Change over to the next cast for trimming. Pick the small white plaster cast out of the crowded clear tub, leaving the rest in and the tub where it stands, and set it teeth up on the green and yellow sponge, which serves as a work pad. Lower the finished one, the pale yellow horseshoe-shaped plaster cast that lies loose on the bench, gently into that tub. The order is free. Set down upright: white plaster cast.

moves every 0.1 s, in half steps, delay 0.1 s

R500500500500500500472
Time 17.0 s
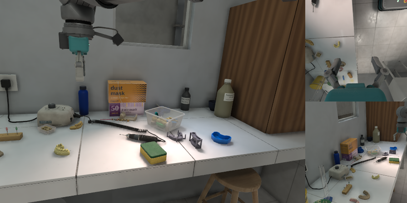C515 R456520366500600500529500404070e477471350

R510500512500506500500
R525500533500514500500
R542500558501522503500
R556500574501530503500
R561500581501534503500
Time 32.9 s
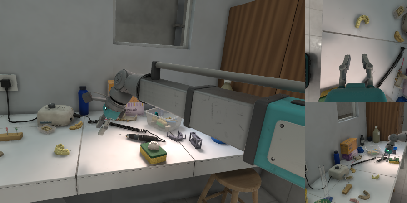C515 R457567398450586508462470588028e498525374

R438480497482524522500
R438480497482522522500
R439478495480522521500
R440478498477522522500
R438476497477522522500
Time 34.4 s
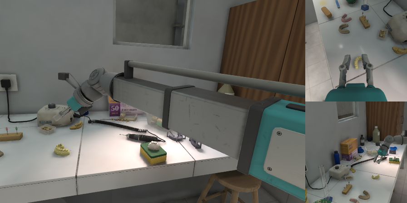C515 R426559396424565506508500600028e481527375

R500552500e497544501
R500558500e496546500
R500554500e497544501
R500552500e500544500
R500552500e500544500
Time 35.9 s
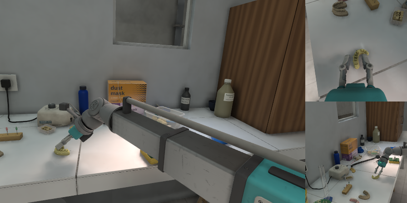C515 R427583395427568502504500600028e481550375

R502526501500500478500
R502520501500500482500
R502512501499500488500
hold
hold
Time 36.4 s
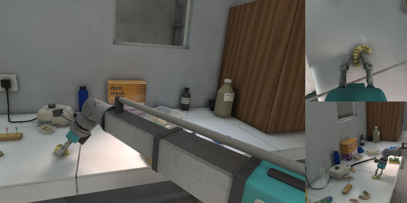C515 R427588395439579502503500600028e475550376

R500500500500500500491
hold
hold
hold
R500500500500500500481
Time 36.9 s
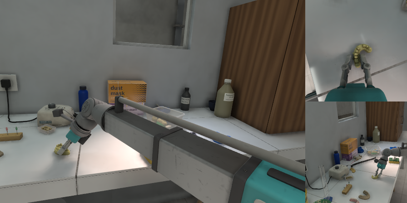C515 R427588395439579502503500600019e475550376

hold
hold
hold
hold
hold
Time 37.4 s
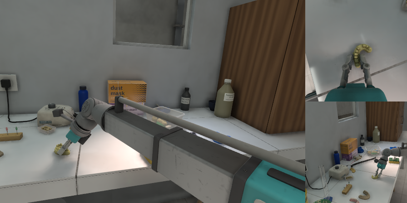C515 R427588395439579502503500600017e475550376

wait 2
R500496500
R500484500e501486498
R500466500e501468498
R500452500e503456499
R500444500e505454498
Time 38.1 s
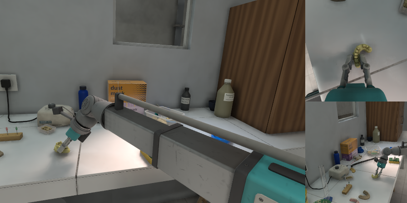C515 R427585395439579502503500600017e475546376

R500440500e507454499
R500442500e505456498
R500444500e503456499
R500448500e500456500
R500454500e497456501
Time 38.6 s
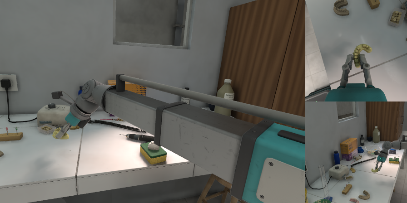C515 R427572395437578502503500600017e476534376

R500470500e496468500
R500488500501500498500
hold
hold
hold
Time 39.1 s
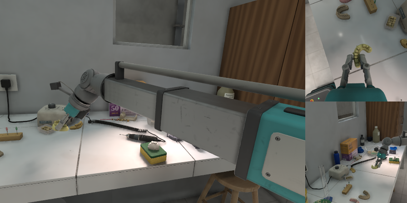C515 R427566395439579502503500600017e475527376

hold
R520500517500504500500
R541500537500506500500
R561500556499510502500
R571500566500512500500
R580500571500512500500
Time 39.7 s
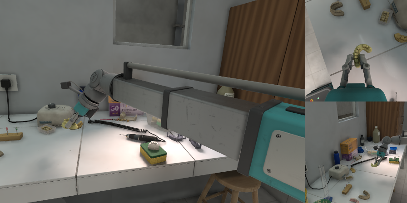C515 R435566402439579504508500600017e482527381

R580498571500512500500
R579500570500514500500
R578500572500514500500
R578500572500512500500
R579500573501512498500
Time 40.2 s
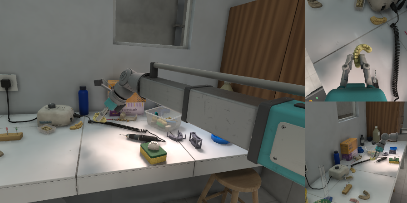C515 R458565423440579512520501598017e504527397

R579500570501514498500
R579500570500514500500
R579500570500512500500
R578500572500512500500
R578500572500512500500
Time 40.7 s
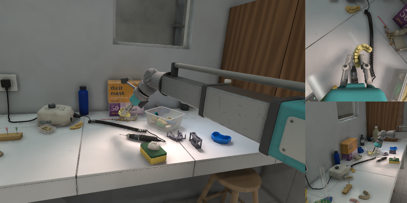C515 R477565440441579518530501595017e518527409

R579500570501512498500
R580500571503512499500
R577500569502512501500
R576500571500512500500
R579500573500512500500
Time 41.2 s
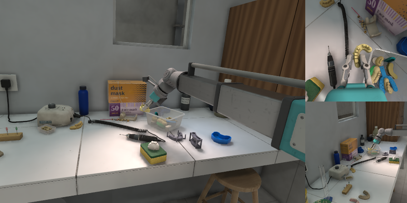C515 R498565459444579525541500591017e535527423

R578500572500510500500
R575500568500510500500
R563500557500510500500
R548500543
R525500522501504498500
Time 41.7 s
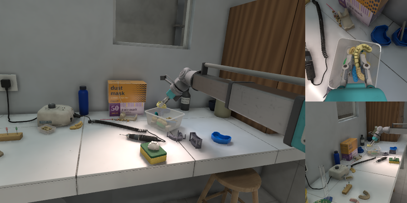C515 R518566478446579530549501587017e551527438

R510500507
hold
hold
R496500498
R495498497500498500500
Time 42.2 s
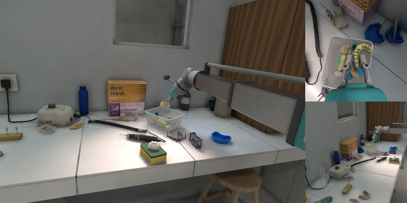C515 R522566481447579531551500586017e554527440

hold
hold
hold
R500504500
R500516500e500518500
R500534500e500532500
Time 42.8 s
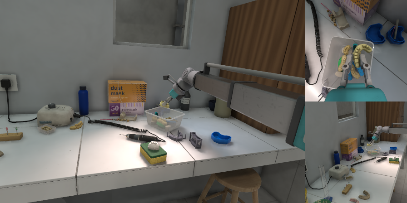C515 R521566480447579531550500586017e553527440

R500548500e497542501
R500556500e496546503
R500556500e496546503
R500550500e500544500
R500536500e505540496
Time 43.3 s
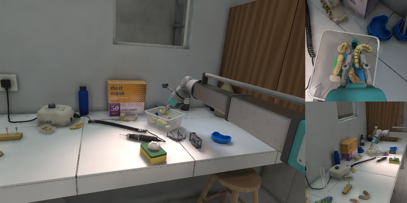C515 R521577480448580530550500586017e553538441

Re504522497
hold
hold
hold
hold
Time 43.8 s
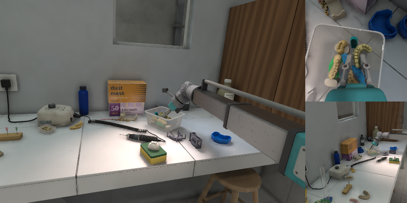C515 R521582480447579531550500586017e553543440

R500500500500500500510
hold
hold
hold
hold
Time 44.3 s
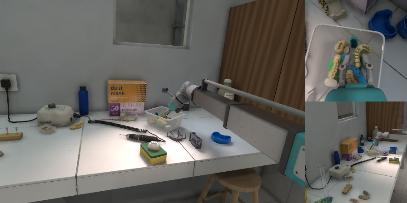C515 R521582480447579531550500586027e553543440

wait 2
R500490500e501490498
R500472500e501474498
R500454500e502460496
R500444500e505454496
R500440500e505454496
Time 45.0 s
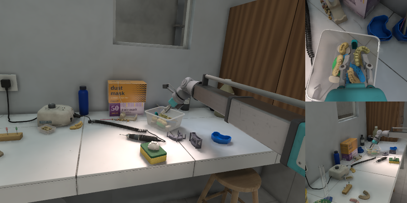C515 R521575480446579531550500586027e553538440

R499442497e503456495
R499448497e499456497
R500458500e495456502
R499476502e496472503
hold
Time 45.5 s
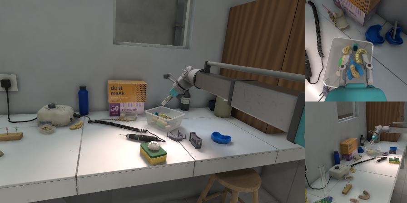C515 R521563480447579531550500586027e554526440

R500502500
hold
hold
R507500479500500500540
R514500455500500500540
R522498432500500500540
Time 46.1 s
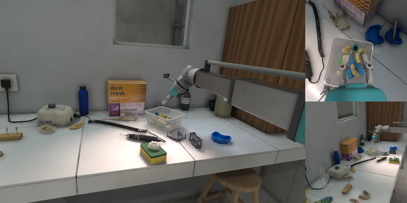C515 R522563477447579531550500587029e555525436

R526500423500500500538
R528500415
R526500419
R522500432
R517500450
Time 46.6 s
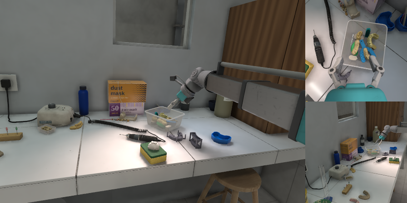C515 R528563459447579531550500586064e560525419

R509500473
R502500492500500500500
hold
hold
hold
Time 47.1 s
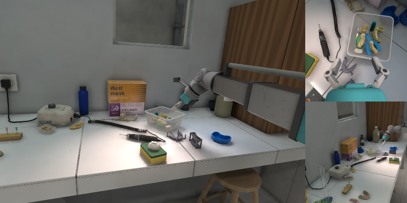C515 R530563452447579531550500586070e562525412

hold
hold
hold
hold
hold
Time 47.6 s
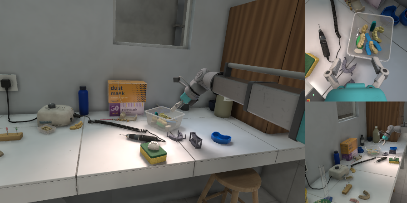C515 R530563452447579531550500586070e562525412

hold
hold
hold
hold
hold
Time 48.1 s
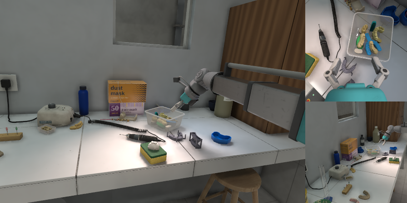C515 R530563452447579531550500586070e562525412

done
